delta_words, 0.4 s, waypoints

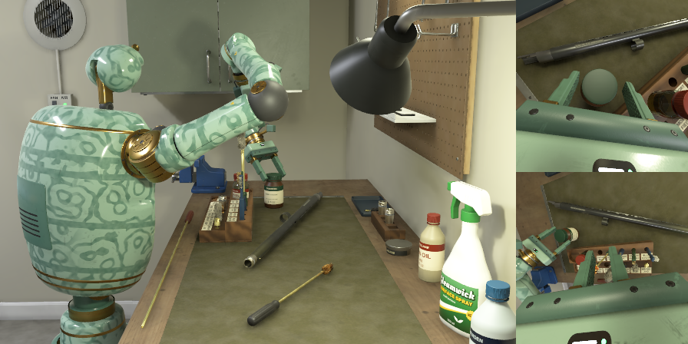R 4 175 1558, 27 93 25, 8 24 -97, 24. L 45 384 1805, 44 75 -50, -76 1 -65, 72. Base. Camera 1397, 0 20 98, 100 1 0

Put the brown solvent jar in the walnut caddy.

R right 0 L right 1 tipaway 0 close 34 B500500500
